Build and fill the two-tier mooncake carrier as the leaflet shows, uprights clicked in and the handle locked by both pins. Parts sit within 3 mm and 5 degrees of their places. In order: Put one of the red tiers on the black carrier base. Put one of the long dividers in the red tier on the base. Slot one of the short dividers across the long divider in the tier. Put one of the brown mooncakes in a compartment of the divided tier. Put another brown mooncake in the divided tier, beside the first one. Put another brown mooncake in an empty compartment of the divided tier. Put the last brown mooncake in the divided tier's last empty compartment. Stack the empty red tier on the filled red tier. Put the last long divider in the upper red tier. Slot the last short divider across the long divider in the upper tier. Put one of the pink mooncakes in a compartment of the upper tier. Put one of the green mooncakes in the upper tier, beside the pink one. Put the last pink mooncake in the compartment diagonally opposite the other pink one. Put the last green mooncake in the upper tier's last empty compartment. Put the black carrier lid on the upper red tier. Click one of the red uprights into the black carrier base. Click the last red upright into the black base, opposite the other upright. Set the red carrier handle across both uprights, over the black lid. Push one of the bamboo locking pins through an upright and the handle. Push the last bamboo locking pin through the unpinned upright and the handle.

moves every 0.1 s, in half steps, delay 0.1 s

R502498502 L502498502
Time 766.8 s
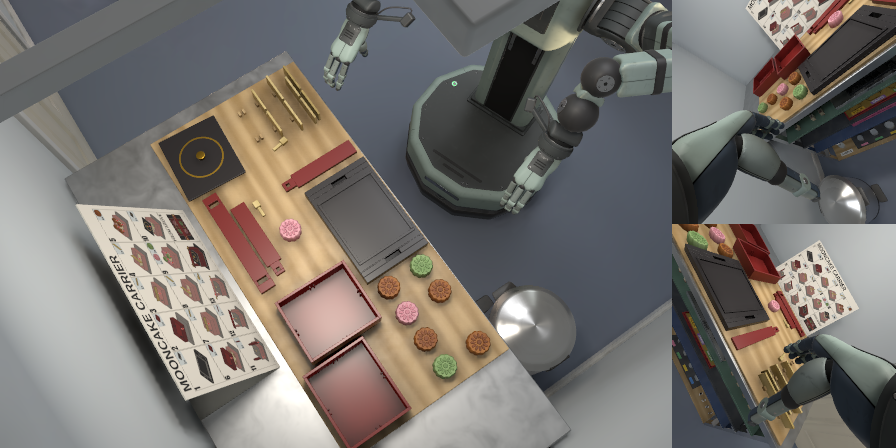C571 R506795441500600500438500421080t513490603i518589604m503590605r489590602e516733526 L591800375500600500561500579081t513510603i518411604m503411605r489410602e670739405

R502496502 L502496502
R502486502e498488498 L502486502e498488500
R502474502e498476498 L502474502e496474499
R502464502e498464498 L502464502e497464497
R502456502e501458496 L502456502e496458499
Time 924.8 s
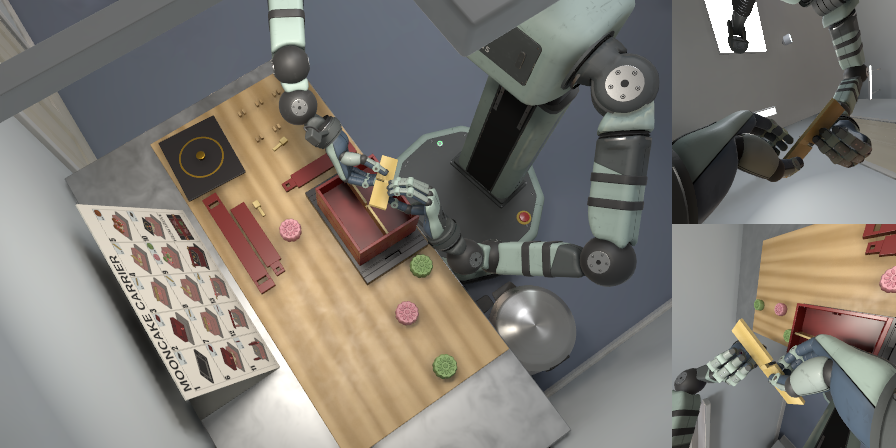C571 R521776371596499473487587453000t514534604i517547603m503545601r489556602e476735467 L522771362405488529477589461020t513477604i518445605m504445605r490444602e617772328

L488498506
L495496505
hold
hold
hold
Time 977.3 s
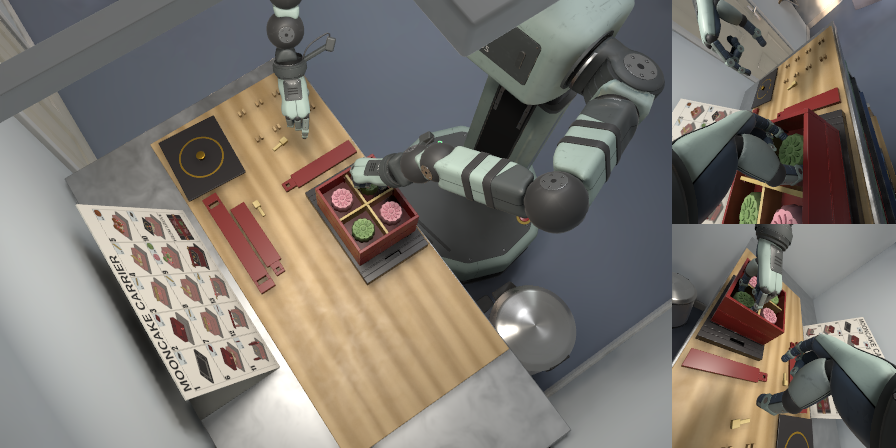C571 R481794410500600500509500400036t512506604i513573605m505536562r491534555e483723500 L515809381500600498595499469028t513489605i513434605m505463557r492466551e582722336

Lt500507500i500493500m500500501r500500501
Lt500506500m500500503r500500503
Lt500503500m500500504r500500503
Li500499500r500500503
Lm500500502
hold
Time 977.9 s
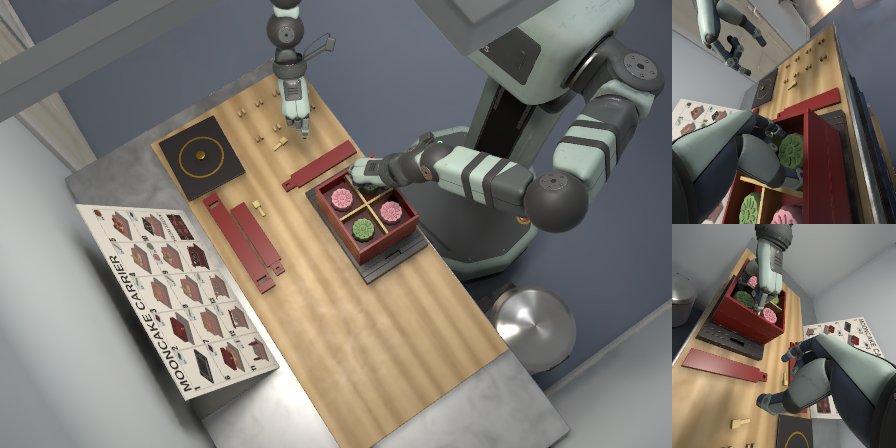C571 R481794410500600500509500400036t512506604i513573605m505536562r491534555e483723500 L515809381500600498595499469037t513495605i513427605m505464562r492466555e582722336

hold
hold
hold
L504498499
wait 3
Rt500500501i500501501m500500501
Rt500496501i501505501m500501510
Rt500491501i504511501m499512529
Rt500487499i505512499m499537539
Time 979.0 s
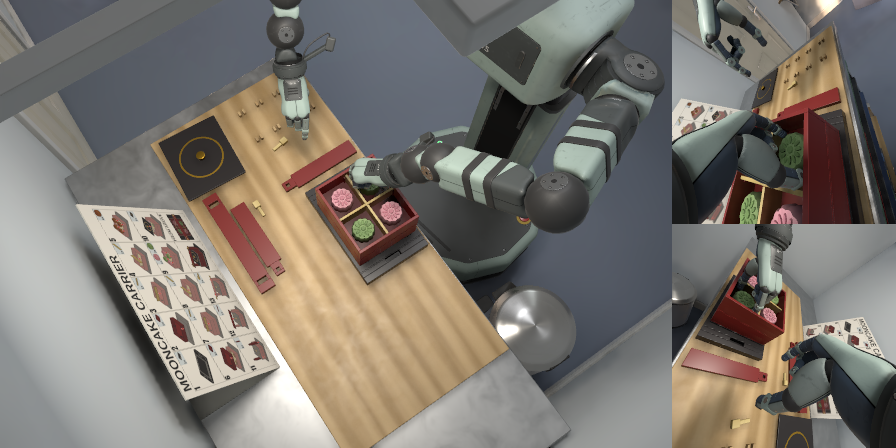C571 R481794410500600500509500400050t512499605i515582606m504541584r491534555e483723500 L515809381500600498595499469037t513495605i513427605m505464562r492466555e582722336

Rt500488498i506510498m501549530
Rm501540513
Rm501522502
hold
hold
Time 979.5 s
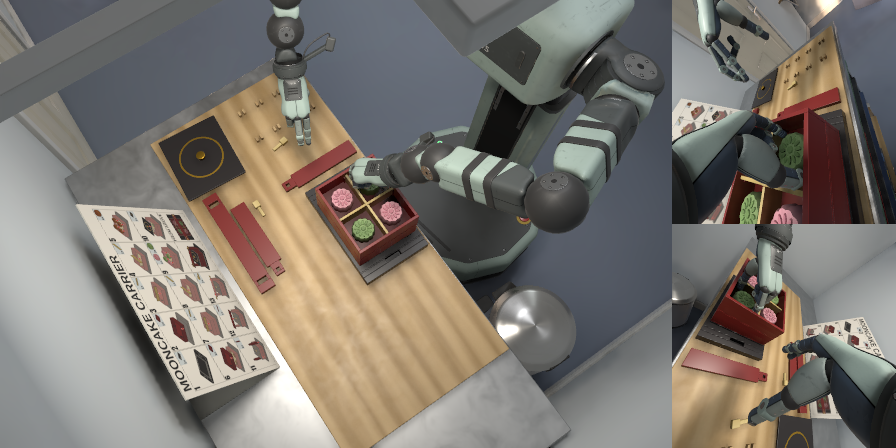C571 R481794410500600500509500400080t512490603i520588605m505589606r491534555e483723500 L515809381500600498595499469037t513495605i513427605m505464562r492466555e582722336

R488504499500506500500t500503501i500497501m500496500 L504478501
R469512499500514500500t500507501i500493500m500492499 L505456495
R451518499500520500500t500510501i500490500m500489500 L513452470500504500500e536476486
R436524500500526500500t500511500i500490499m500489500 L523456444500506500500e557482474
R425528498502532500500t500510500i500491500m500489500 L531462425500508500500e571488469
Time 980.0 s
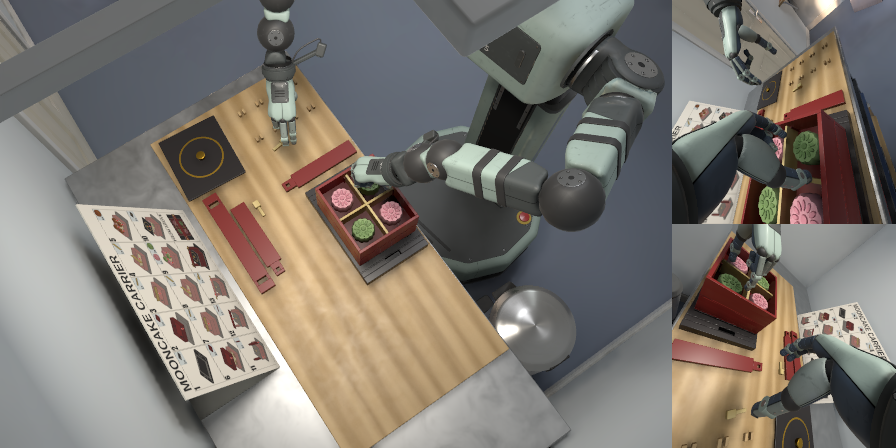C571 R471798410501600500495500400065t512500605i520577605m505578605r491534555e482725498 L517800375500600498594499466037t513495605i513427605m505464562r492466555e590717333

R421530497502534502500t500510500i500491500m500489500 L535466416500508500500e574490471
R419532496500534502500t500511500i500490500m500489500 L536470412500508500500
R418534500500534502500t500507500i500495500m500495500 L536472412500508500500
R418532500500534502500t500504500i500495500m500495500 L534474413500508500500
R418532498500534500500t500503500 L534476411500508500500
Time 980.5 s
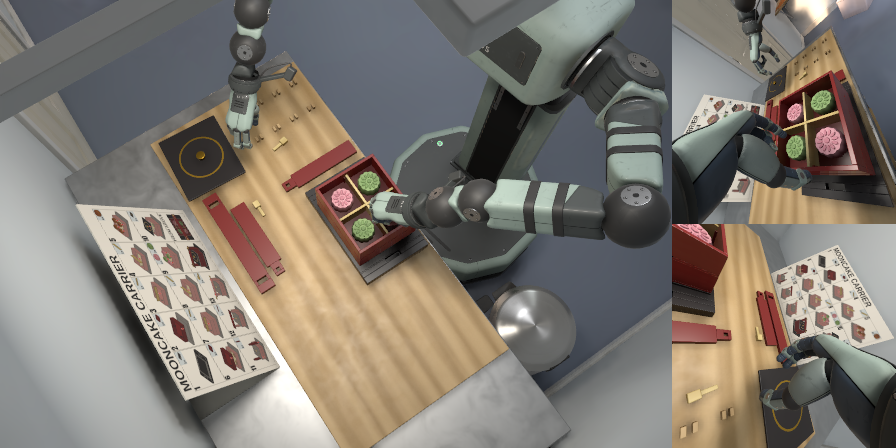C571 R448808409500600501463501407040t512512604i520565605m505565605r491534555e479727491 L526792352500600499591500459037t513495605i513427605m505464562r492466555e609714327

R418534498500534500500t500504500 L537482410500508500500
R421536497500534502500i500498500m500498500 L537488410500508500500
R423536497500534502500t501500500i500499500m500499500 L536494412500508498500
R427534498500532502500t500501500i500499500 L535502418500506500500e518514494
R438532501500526502500i500501500 L528514437498506500500e508518494
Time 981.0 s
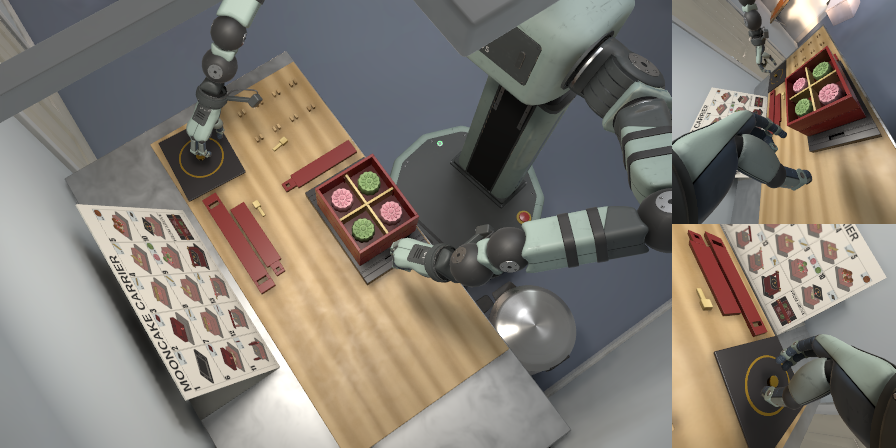C571 R426818408501600501436501423034t513515604i520562605m505562605r491534555e476733477 L535789328499600500588500452037t513495605i513427605m505464562r492466555e620715326

R457526501500520502500 L519524459
R479514501 L510516482500502500500
R496502501500504500500
Ri500499500
hold
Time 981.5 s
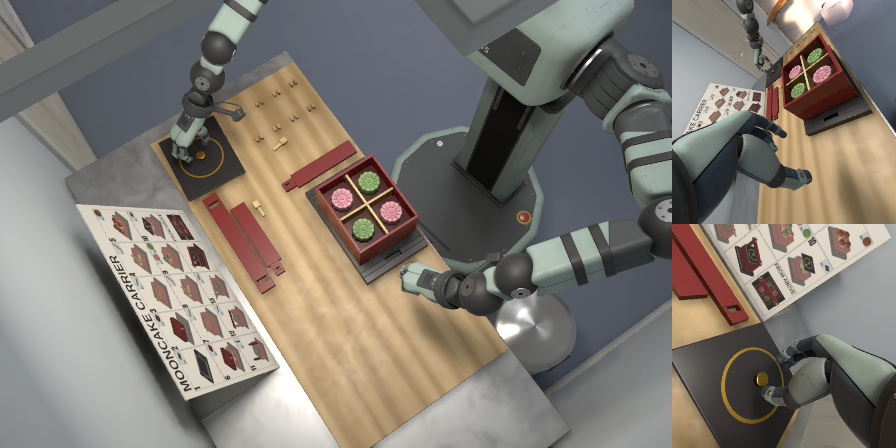C571 R419822408501600501429501430034t512516605i520563605m505562605r491534555e475736472 L537793323500600500587500451037t513495605i513427605m505464562r492466555e620718325

hold
hold
L500500500
L500500502
R502498500
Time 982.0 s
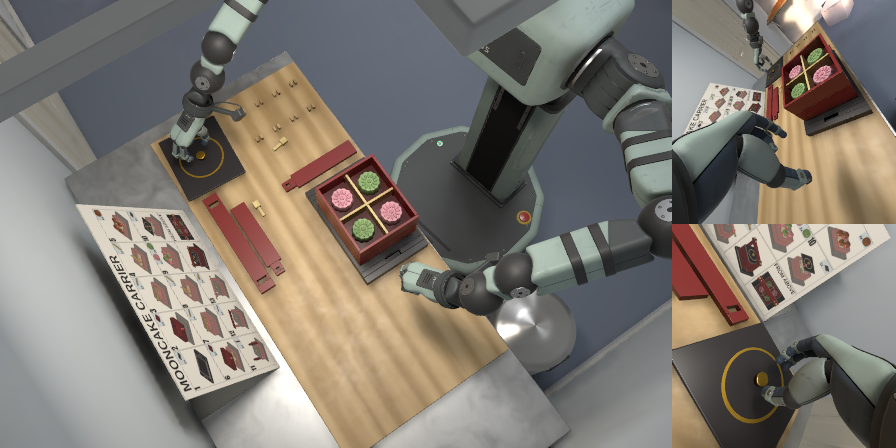C571 R419822408501600501429501430034t512516605i520562605m505562605r491534555e475736472 L537793322500600500587500451037t513495605i513427605m505464562r492466555e620718325

L502498502
hold
hold
R504514501498500500500
R506528501
R506530501
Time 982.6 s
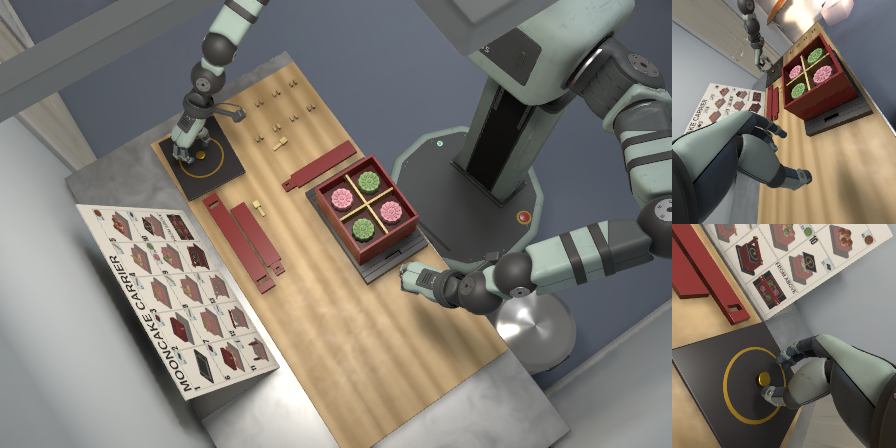C571 R420825407501600500429501430034t512516605i520562605m505562605r491534555e475738472 L537793323500600500587500451037t513495605i513427605m505464562r492466555e620718325

R504524501
R502518500
R502512500
R503506503
hold
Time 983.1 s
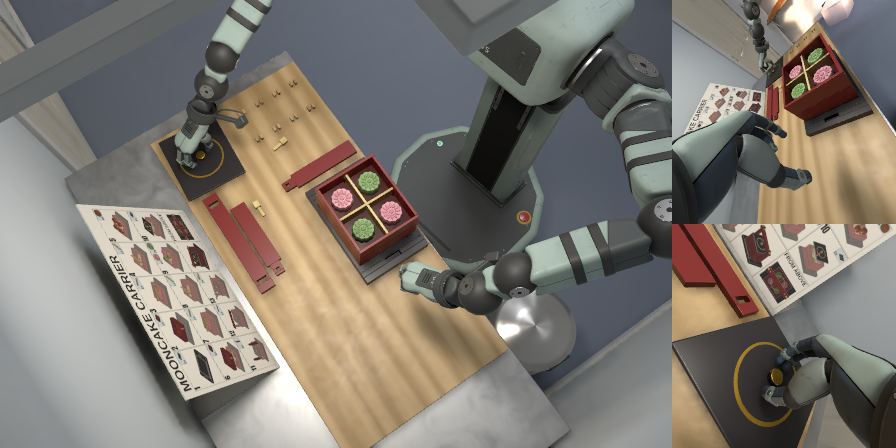C571 R420830407501600500429500430033t512516604i520562605m505562605r491534555e475741470 L537793323500600500587500451037t513495605i513427605m505464562r492466555e620718325

Rm501501500
hold
Rt500502500i500498500m500498500
Rt500505500i500495500m500495500
hold
Rt500505500i500495500m500495500
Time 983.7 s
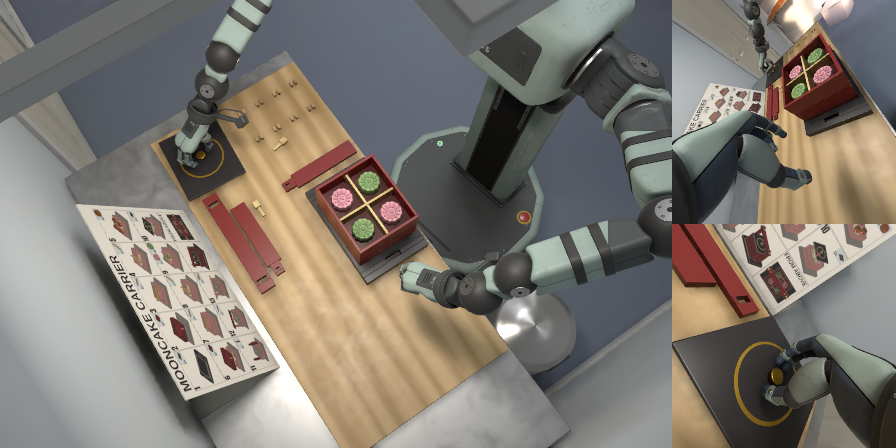C571 R420830407501600500429501430028t512518605i520558605m505559605r491534555e475741470 L537793323500600500587500451037t513495605i513427605m505464562r492466555e620718325

Rt500505500i500495500m500495500
Rt500505500i500495500m500495500
Rt500506500i500495500m500495500
Rt500506500i500495500m500495500
Rt500507500i500494500m500500499
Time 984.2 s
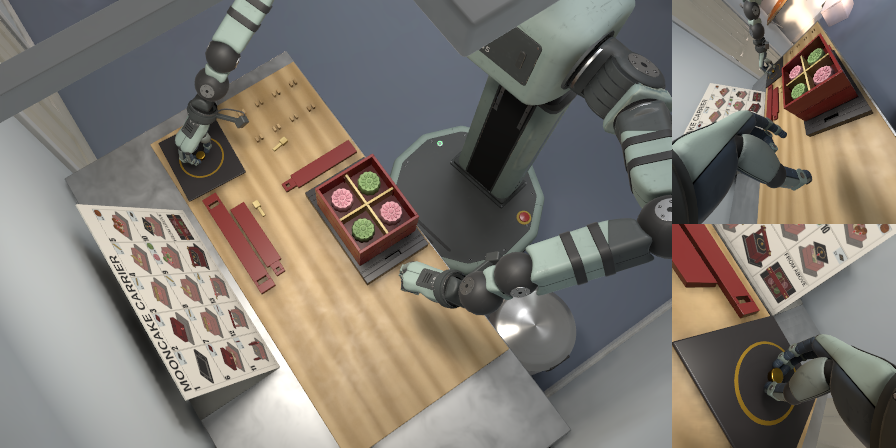C571 R420830407501600500429501430017t512523605i520552606m505553606r491534555e475741470 L537793323500600500587500451037t513495605i513427605m505464562r492466555e620718325

Rt500508499i500500499m500501499
Rt501508498i499497499m500496499
Rt501512496i499494498m500493498r500500498
Rt502515495i499491497m499490497
Rr500500497
Rt502516495
Rr500500498
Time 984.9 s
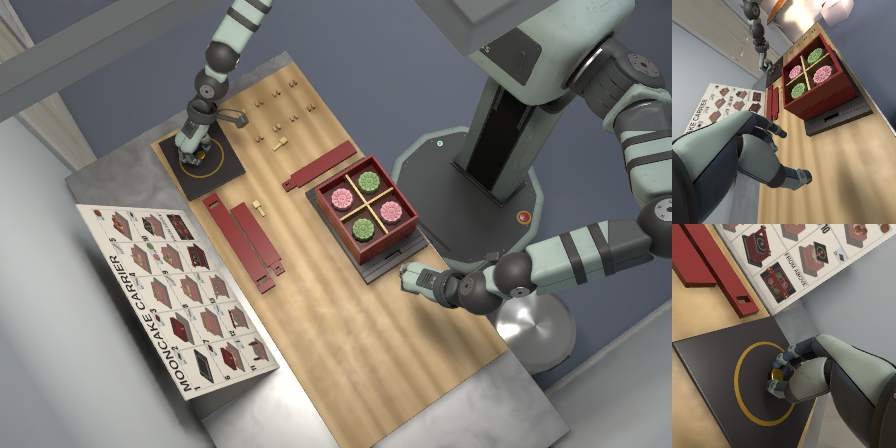C571 R420830407501600500429501430013t512525605i521550605m505551605r492534552e475741470 L537793323500600500587500451037t513495605i513427605m505464562r492466555e620718325

Rr500500498
R502500502
R500492502r500500498
R502480500
R513456497i498493498r500501498
R528436492e500468518
R551428483502498500500
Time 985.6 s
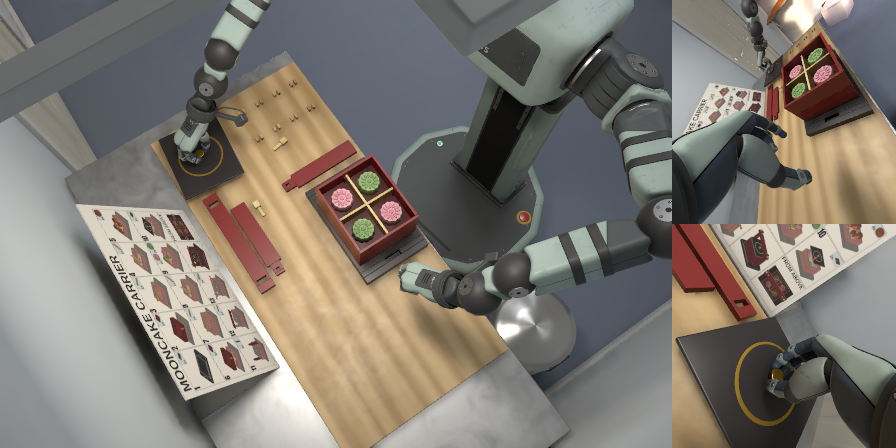C571 R421824407501600500429501430013t513525605i520550605m504551605r491535549e475736474 L537793323500600500587500451037t513495605i513427605m505464562r492466555e620718325

R570430473r500501499
R581440467502498500500
R586448464502498498500
R590452463502498498500
R592456463
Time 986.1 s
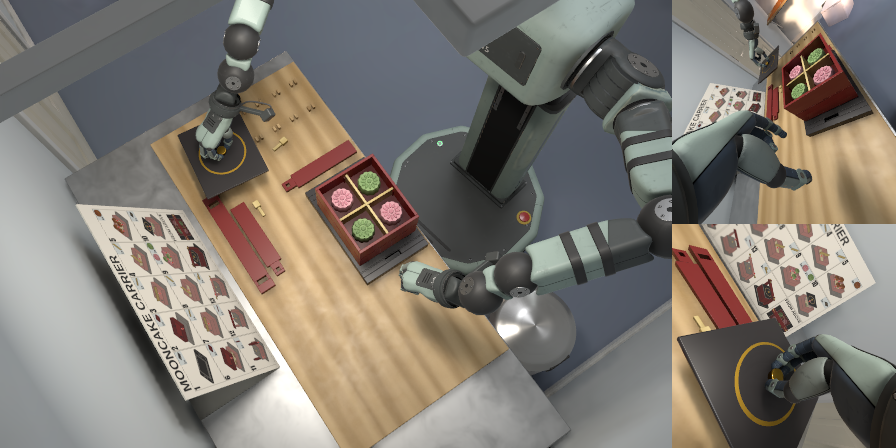C571 R441808399501600502430502429013t513525605i520550605m504551605r491536548e477725475 L537793323500600500587500451037t513495605i513427605m505464562r492466555e620718325

R594460464502498498500
R594462464e507476461
R592466463502498498500
R595468462502498498500t500515495r500501499
R595470462
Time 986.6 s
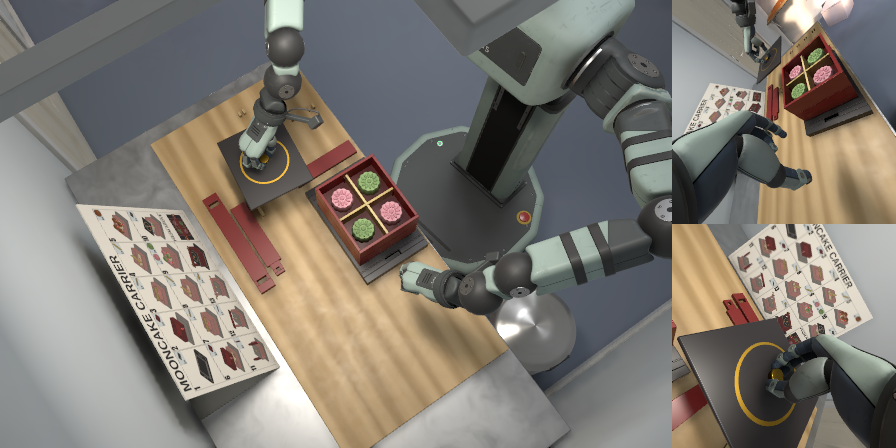C571 R469797388502600504431504427013t513525605i520550605m504551605r491536547e480716465 L537793323500600500587500451037t513495605i513427605m505464562r492466555e620718325

R597472462502498500500
R597474462504498501500
R599476463e533476423
R599478463502498498500
R597484462
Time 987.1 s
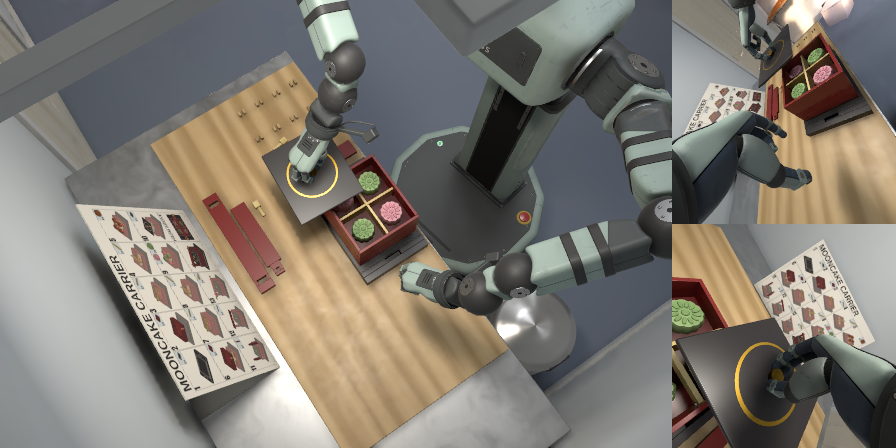C571 R492791378501600506432505427013t512525605i520550605m504551605r491537547e489708446 L537793322500600500587500451037t513495605i513427605m505464562r492466555e620718325

R596490464502498498500
R589500467
R563518477
R533532489
R510526500
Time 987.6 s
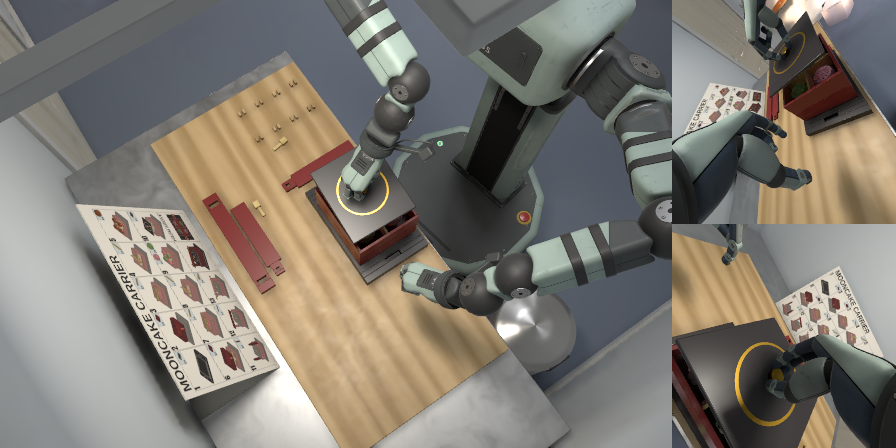C571 R514794369502600508433507426013t512525605i520550605m504551605r491537547e500707430 L538793322499600500587500451037t513495605i513427605m505464562r492466555e620718325

hold
hold
hold
hold
hold
